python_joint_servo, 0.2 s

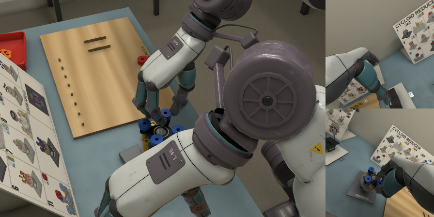R joints 149 37 -104 135 66 -80 98, 595 -7 935, 1 2 -100, 100 5 1, 14, tips 21 40 153, 34 74 154, 9 76 154. L joints 112 56 -48 115 65 -97 47, 735 276 1047, 0 0 -100, -100 0 0, 119, tips 22 14 152, 30 -130 154, 6 -130 154. Torso joints 283. Camera 824 529 1538, -27 -65 -72, -93 37 1
right.servo_j([2.601, 0.651, -1.807, 2.348, 1.145, -1.396, 1.718])
right.gripper.move(0.014)
right.move_thumb(0.021, 0.040, 0.153)
right.move_index(0.034, 0.074, 0.154)
right.move_middle(0.009, 0.076, 0.154)
left.servo_j([1.950, 0.984, -0.838, 2.004, 1.134, -1.695, 0.815])
left.gripper.move(0.119)
left.move_thumb(0.022, 0.014, 0.152)
left.move_index(0.030, -0.130, 0.154)
left.move_middle(0.006, -0.130, 0.154)
torso.move(0.283)

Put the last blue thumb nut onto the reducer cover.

right.servo_j([2.611, 0.510, -1.805, 2.288, 1.261, -1.657, 2.116])
right.gripper.move(0.000)
right.move_thumb(0.024, 0.051, 0.150)
right.move_index(0.033, 0.069, 0.153)
right.move_middle(0.009, 0.071, 0.152)
left.servo_j([1.948, 0.985, -0.838, 2.005, 1.134, -1.693, 0.816])
